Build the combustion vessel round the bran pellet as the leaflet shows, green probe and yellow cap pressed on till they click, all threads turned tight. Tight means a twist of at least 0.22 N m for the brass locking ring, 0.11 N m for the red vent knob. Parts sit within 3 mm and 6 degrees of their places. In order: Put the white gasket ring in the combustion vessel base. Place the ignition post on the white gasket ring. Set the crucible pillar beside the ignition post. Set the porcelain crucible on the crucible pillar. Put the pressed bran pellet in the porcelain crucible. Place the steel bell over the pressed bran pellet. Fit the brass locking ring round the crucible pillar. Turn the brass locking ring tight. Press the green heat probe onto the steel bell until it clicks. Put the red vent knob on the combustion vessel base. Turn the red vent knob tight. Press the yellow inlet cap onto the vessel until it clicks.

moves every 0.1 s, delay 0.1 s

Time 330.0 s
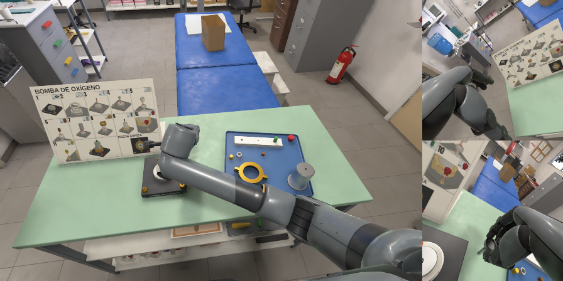C550 R477638356500600508513492599018t516530624i525566625m506563624r486543556e554610287 L386554293500600500543500410096t517513622i529394623m506393625r482393621e379567204 E492550

R463497479501515500500e455494497
R469498482501511500500e466491500
R476500486501507500500e478489504
R487505492e490492505
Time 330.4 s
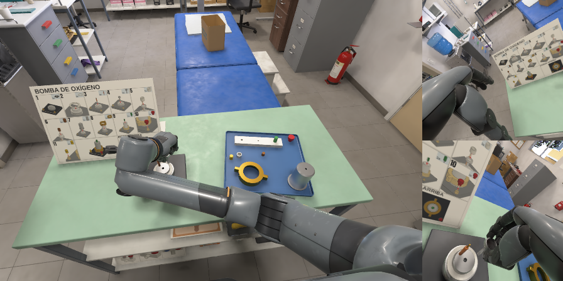C550 R461636347501599510533490594018t516530624i525566625m506563624r486543556e536607287 L386554293500600500543500410096t517513622i529394623m506393625r482393621e379566205 E492550

R495509497e498496504
R499507499
hold
R500500500
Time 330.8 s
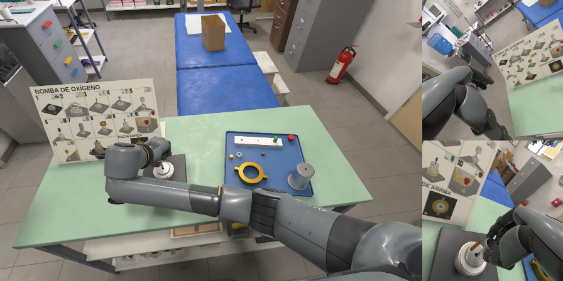C551 R457639345502599511536489593018t516530624i525566625m506562624r486543556e533605289 L386554293500600500543500410096t517513622i529394623m506393625r482393621e378567204 E492550

hold
R500500500500500501500
R500502500500501502500
R501503499501501502500e506499504
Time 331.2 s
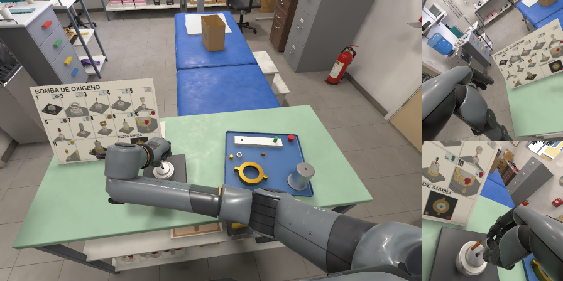C550 R457639345501599511536490593018t516530624i525566625m506562624r486543556e533605289 L386554293500600500543500410096t517513622i529394623m506393625r482393621e379567205 E492550

R501503499501500502500e507497507
R501503501e505497506
R500502501t502509497
R501502501
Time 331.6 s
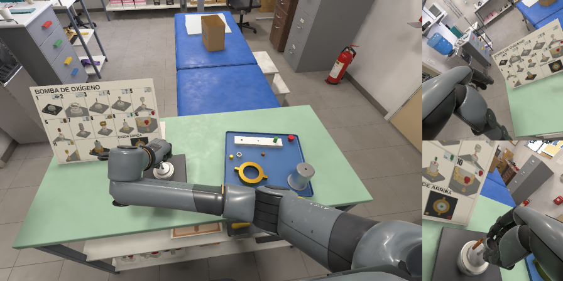C550 R457641344499599511537490592018t516530624i525566625m506562624r486543556e535605291 L386554293500600500543500410096t517513622i529394623m506393625r482393621e379567204 E492550

R501502500
R500503500
hold
hold
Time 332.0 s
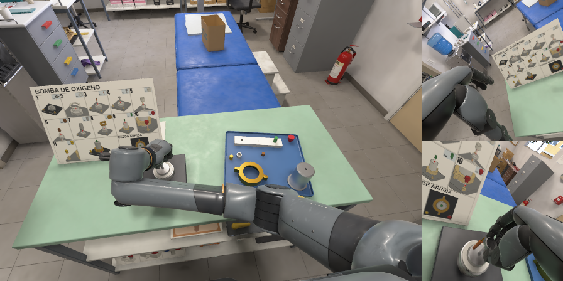C550 R457642345499599511537490592018t517530623i525567625m506562624r486543556e536605291 L386554293500600500543500410096t517513622i529394623m506393625r482393621e379567204 E492550

hold
R500502499
R501504499
R501505500
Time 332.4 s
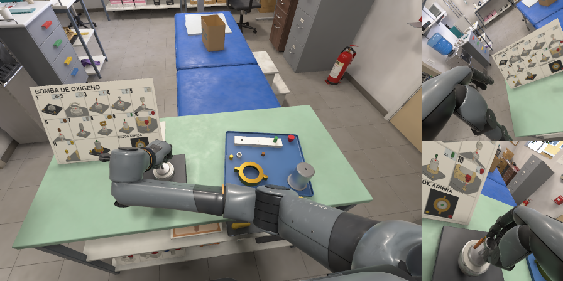C550 R457643345499599511537490592018t517530623i525567625m506562624r486543556e536605291 L386554293500600500543500410096t517513622i529394623m506393625r482393621e379567204 E492550

R501505500
R500505500
R500504500
hold
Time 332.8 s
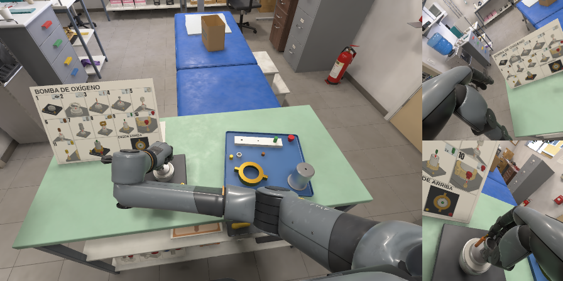C550 R457645345499599511537490592018t517530623i525567625m506562624r486543556e536605290 L386554293500600500543500410096t517513622i529394623m506393625r482393621e379567204 E492550

hold
R500500500t501506499i500495499m500498499
Rt500502500i500498500m500499500
Rt500499500i500501500m500501500
Rt500499500i500502500m500502500
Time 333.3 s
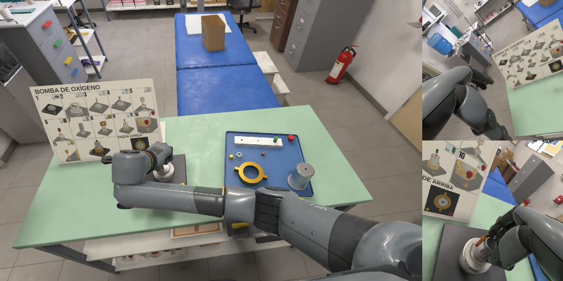C550 R457645345499599511537490592019t517529623i525567625m506562624r486543556e536605290 L386554293500600500543500410096t517513622i529394623m506393625r482393621e379567204 E492550

Rt500499500i500502500m500502500
Rt500498500i500502500m500503500
Rt500494500i500505500m500507500r500499502
Rt500493500m500508500r500499505
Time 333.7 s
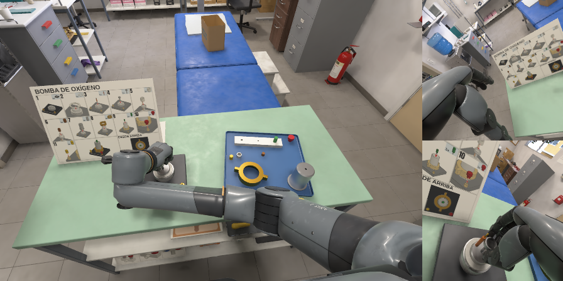C550 R457645345499599511537490592023t517528623i526569625m506565624r486543556e536605290 L386554293500600500543500410096t517513622i529394623m506393625r482393621e379567204 E492550

Rr500499505
Rr500499506
Rr500499505
Ri500499500r500499504
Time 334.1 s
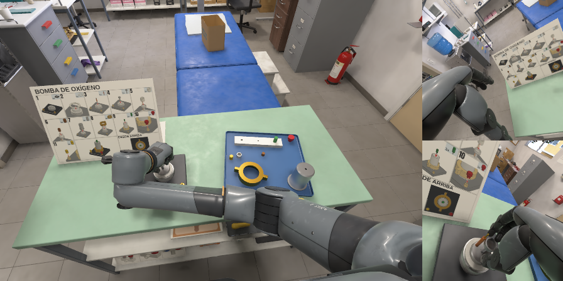C550 R457645345499599511537490592035t517521623i526574625m506573624r487541562e536605290 L386554293500600500543500410096t517513622i529394623m506393625r482393621e379567204 E492550

Rr500500503
hold
Rr500500501
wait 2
R500491500
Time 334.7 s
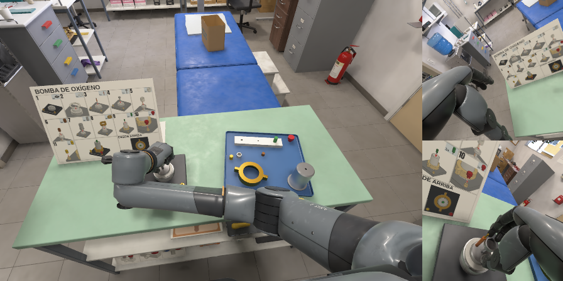C550 R457645345499599511537490592035t517521623i526573625m506573624r487540567e536605290 L386554293500600500543500410096t517513622i529394623m506393625r482393621e379567204 E492550

R500482500
R500482500
R501488500
R500494500
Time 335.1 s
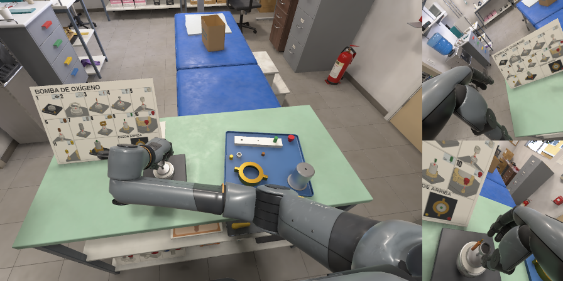C550 R457639345498599511537490592035t517521623i526573625m506573624r487540567e535605291 L386554293500600500543500410096t517513622i529394623m506393625r482393621e379567205 E492550

R500498500
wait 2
Rt500499500i500502500
Rt500492501i501510501m500492497
Rt500480501i502521501m500478480
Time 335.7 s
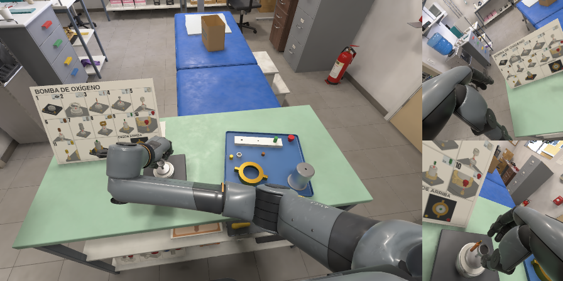C550 R457638345499599511537490592036t517520623i526574625m506573624r487540567e535604291 L386554293500600500543500410096t517513622i529394623m506393625r482393621e379567204 E492550

Rt500474500i502524500m500472460
Rt500476498i502522498m500481460
Rt500484497
Rm500500489
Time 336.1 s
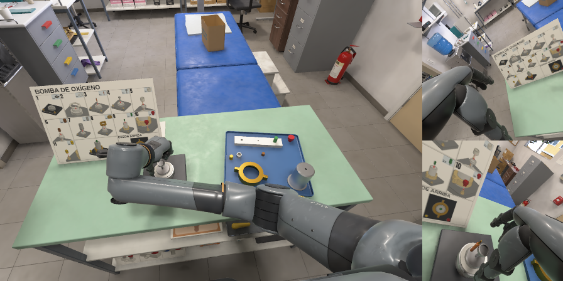C550 R457638345499599511537490592064t517492623i529602625m506544583r487540567e535604291 L386554293500600500543500410096t517513622i529394623m506393625r482393621e379567204 E492550

Rm500500495
hold
Rm500500498
hold
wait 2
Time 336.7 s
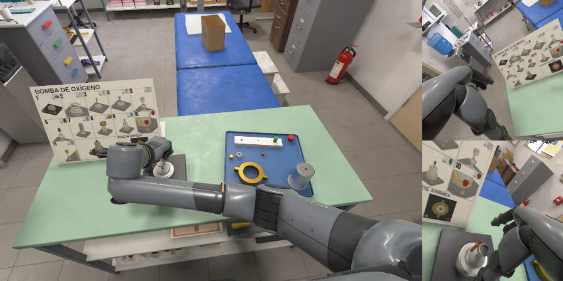C550 R457638345499599511537490592070t517487622i529603624m506544575r487540567e535604291 L386554293500600500543500410096t517513622i529394623m506393625r482393621e379567204 E492550

hold
R514502504500496499500t500505501i500499500
R529504509499493499500t500513502i499494501e534505506
R540507514498490500500t500517501i499490500
R547508516498488500500t500514500i499491499
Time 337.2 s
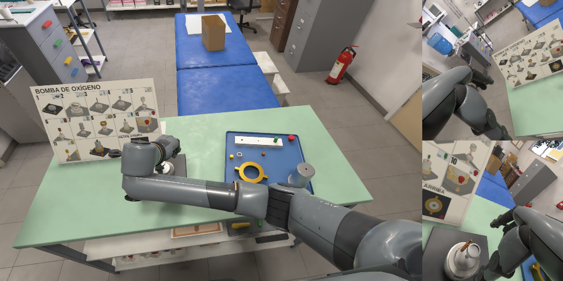C550 R465639347499599511530490595058t517496624i528596626m506544575r487540567e543605292 L386554293500600500543500410096t517513622i529394623m506393625r482393621e379567205 E492550

R550508516498488499500t500511500
R549508516498488499500t500512500i499494499e554496498
R548508516498487499500i499490500e553492497
R549508516498487499500t500507500i499488500e551490493
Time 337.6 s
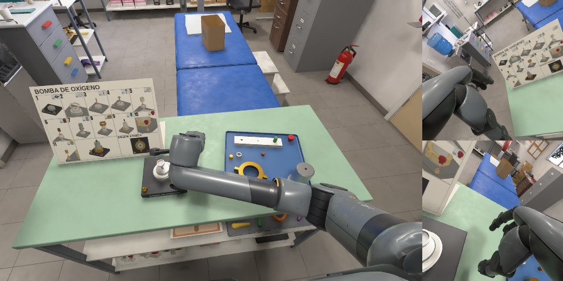C550 R486643354498600507511493599037t517512624i527587625m506544575r487540567e565606292 L386554293500600500543500410096t517513622i529394623m506393625r482393621e378567205 E492550

R549508516498487499500t500507500i499488500e548487491
R549508516498488499500t500501500i500498500e545484491
R549508516498488499500t501511498i499489498m500500498r500500498e541482490
R548508516498487500500t500499500i500496500m500499500r500500499e538479490
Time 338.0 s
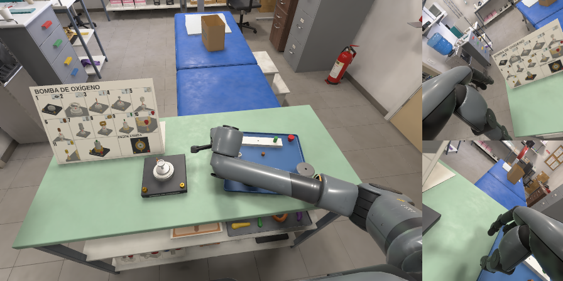C550 R508647361499600504492496600025t517518624i526576625m506544575r487540567e586600289 L386554293500600500543500410096t517513622i529394623m506393625r482393621e378567204 E492550

R547508516498487500500t500501500i500497500r500500501e534477492
R545508515498487499500t500511498i499489498m500500499r500500499
R537509512498490499500t500500501i500501500m500501500r500500501
R528509509499494500500t500498501
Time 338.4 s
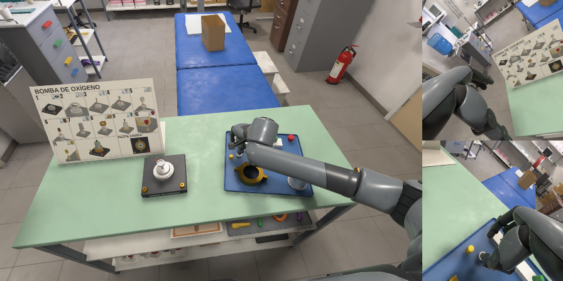C550 R528650368500600501472499596012t517526622i525566624m506544574r487540566e601591285 L386554293500600500543500410096t517513622i529394623m506393625r482393621e378567205 E492550

R516510505m500500501
R508510502
R502507500
hold
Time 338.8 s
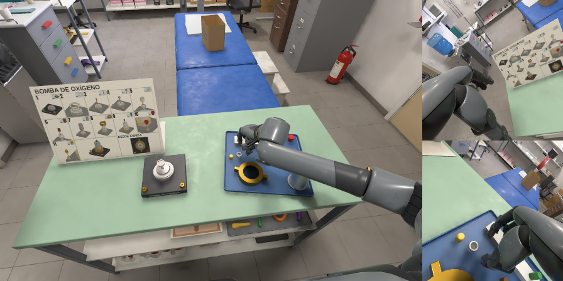C550 R534655370500600500469500595020t517521624i526572625m506544575r487540567e605588284 L386554293500600500543500410096t517513622i529394623m506393625r482393621e378567205 E492550

hold
hold
R494507498
R488514496
R489516496500499499500
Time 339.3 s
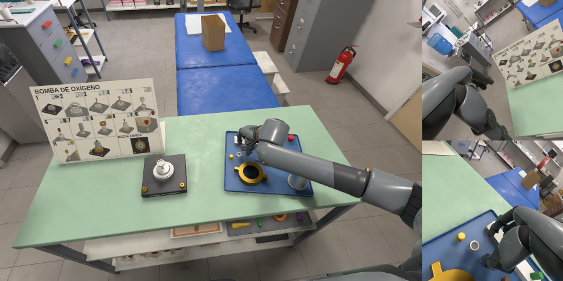C550 R533656370499600500469500595020t517521624i526572625m506544575r487540567e604590284 L386554293500600500543500410096t517513622i529394623m506393625r482393621e378567205 E492550

R493515498
R497512499500500500500
R500509499
R500505500
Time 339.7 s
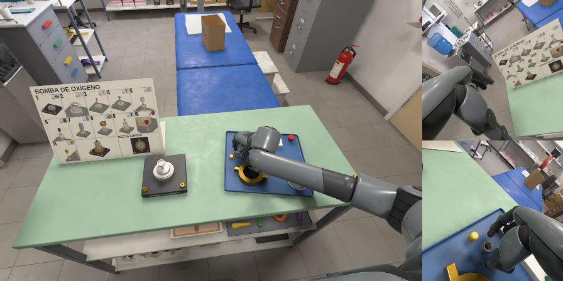C550 R530663368500600500468500595020t517521624i526572625m506544575r487540567e600594284 L386554293500600500543500410096t517513622i529394623m506393625r482393621e379567204 E492550

hold
hold
Rt500505499i500498500
Rt500507499i500496500
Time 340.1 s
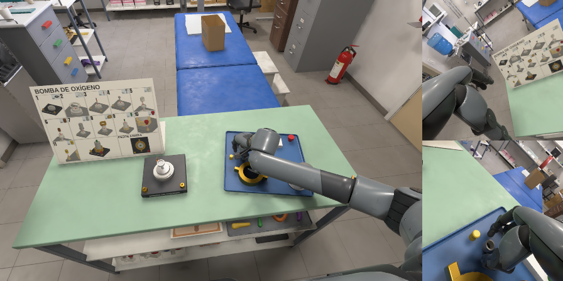C550 R530664369500600500468500595020t517521624i526572625m506544575r487540567e600594284 L386554293500600500543500410096t517513622i529394623m506393625r482393621e379567205 E492550

Rt500506500
Ri500496500
Rt500503500i500496500
Rt500503500i500496500
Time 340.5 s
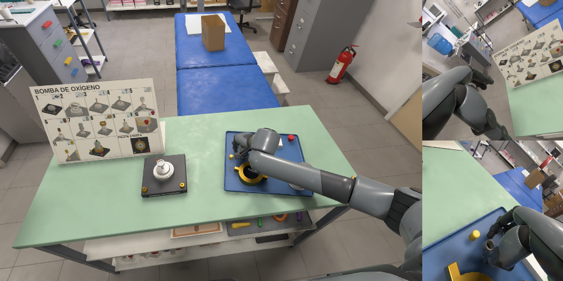C550 R530664369500600500468500595012t517528624i525567625m506544575r487540567e600594284 L386554293500600500543500410096t517513622i529394623m506393625r482393621e378567205 E492550

Rt500504500i500496500
Rt500504500i500496500
Rt500502500i500498500
Rt500503499i500497499r500500499
Rt501504498i500496498m500500497r500500497
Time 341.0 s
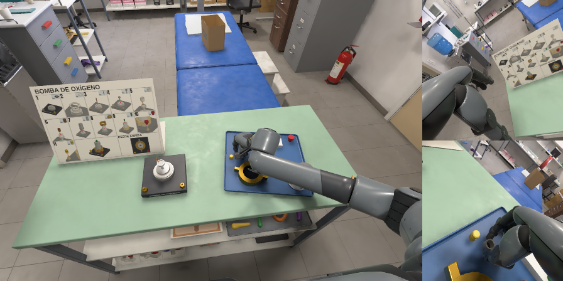C550 R530664369500600500468500595007t517530624i525564625m506544575r487540567e600594284 L386554293500600500543500410096t517513622i529394623m506393625r482393621e378567205 E492550

Rt501506498i500494498
Rm500500497r500500497
Rm500500497r500500497
Rm500500497r500500497
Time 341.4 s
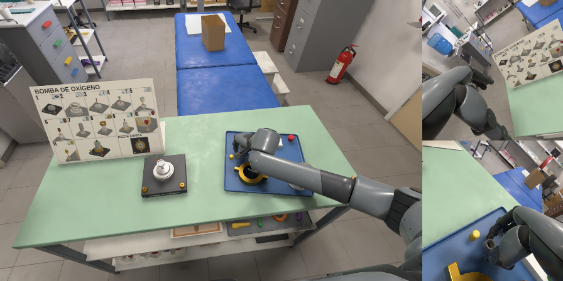C550 R530664369500600500468500595006t517531623i525563624m506544572r487540564e600594284 L386554293500600500543500410096t517513622i529394623m506393625r482393621e378567205 E492550

R500498500m500500497
R500487500m500500497r500501498
R498476499
R487475496500496500500e504488507
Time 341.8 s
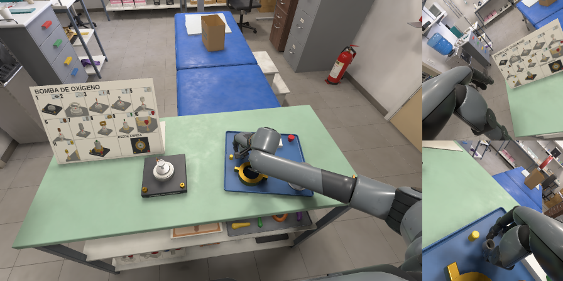C550 R530662369500600500469500595006t517531623i525563624m506544568r487541561e601593284 L386554293500600500543500410096t517513622i529394623m506393625r482393621e378567204 E492550

R477479492500492500500
R472484491500487500500
R470489491500484500500
R468490491500482500500
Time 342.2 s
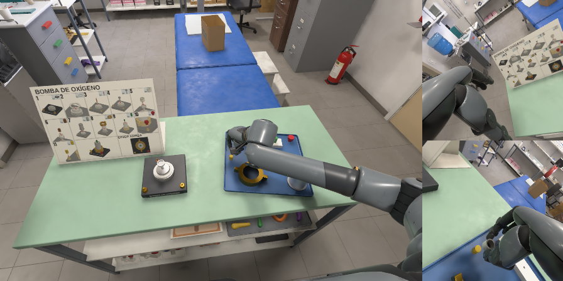C550 R521653366500600500458500591006t517531623i525563624m506544567r487541560e601590287 L386554293500600500543500410096t517513622i529394623m506393625r482393621e379567204 E492550

R465489490499482500500
R463489489499482501500
R462489489500482501500
R462490488500482500500
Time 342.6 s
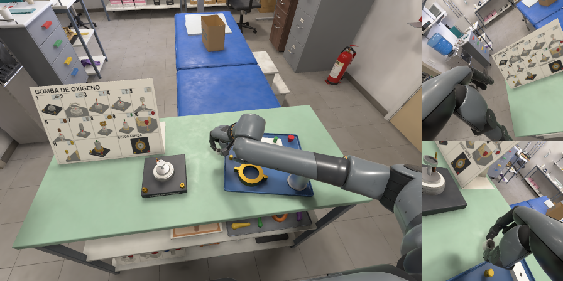C550 R506648361500600500435500576006t517531623i525563624m506544567r487541560e597588293 L386554293500600500543500410096t517513622i529394623m506393625r482393621e378567204 E492550

R462490488500483500500
R463490489500483501500
R463489489500482501500e480490520
R463489489500482500500
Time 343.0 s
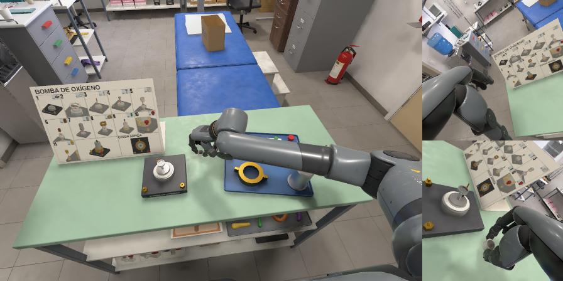C550 R490644356499600500417499556006t517531623i525563624m506544567r487541560e589586301 L386554293500600500543500410096t517513622i529394623m506393625r482393621e379567204 E492550

R463489489500482500500
R463489489500482500500
R465490489500483501500
R469492490500483501500
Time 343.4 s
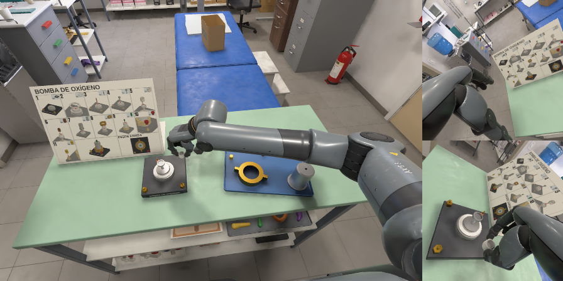C550 R473639351500600500405499531006t517531623i525563624m506544567r487541560e578581309 L386554293500600500543500410096t517513622i529394623m506393625r482393621e379567204 E492550

R474494492500484500500
R477495494500488500500
R480497494499493500500
R487503496500497500500
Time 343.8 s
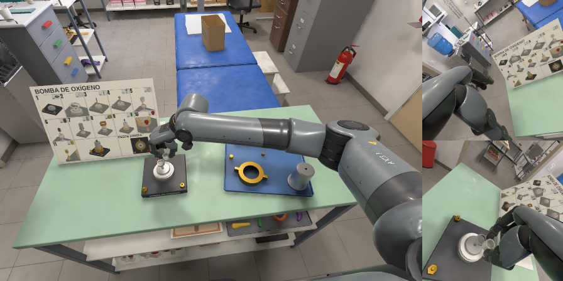C550 R461636347499600500400499509006t517531623i525563624m506544567r487541560e568578313 L386554293500600500543500410096t517513622i529394623m506393625r482393621e379567204 E492550

R494507498
R498506499500500501500
hold
hold
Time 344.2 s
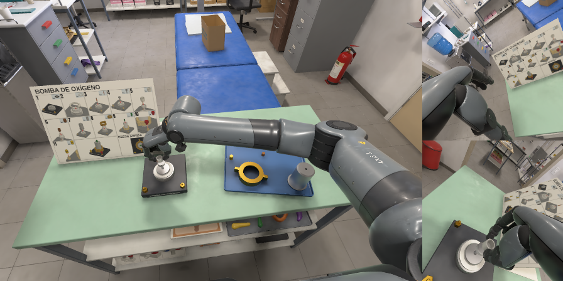C550 R457638346499600500400499506006t517531623i525563624m506544567r487541560e564579313 L386554293500600500543500410096t517513622i529394623m506393625r482393621e379567205 E492550

hold
R500504500
R500508499
R500507499
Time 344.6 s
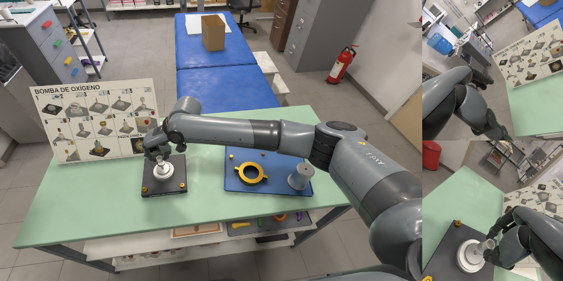C550 R457639346499600500400499506006t517531623i525563624m506544567r487541560e564580313 L386554293500600500543500410096t517513622i529394623m506393625r482393621e379567205 E492550

R500504500
R500503500
R500503499
R500504499
